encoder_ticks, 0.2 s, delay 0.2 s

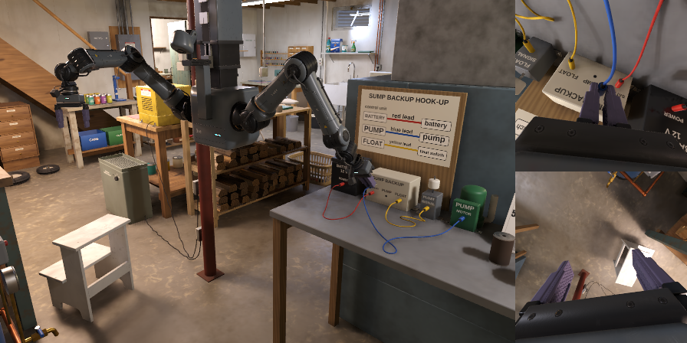R joints 142 17 -144 70 -75 57 -96, 581 -264 358, 5 5 -100, 69 -72 0, 94. L joints -10 136 -97 118 -23 1 -95, -179 682 116, -62 22 -75, -6 -97 -24, 13. Torso joints 612. Base. Camera 1191 1329 653, -70 -65 -31, -68 73 -1
3660,2245,410,2842,1198,2691,956,94,1932,3591,949,3396,1787,2055,968,13,612,0,0,2048

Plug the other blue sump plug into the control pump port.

3660,2244,410,2842,1198,2691,956,94,1934,3577,946,3387,1788,2052,970,0,612,0,0,2048
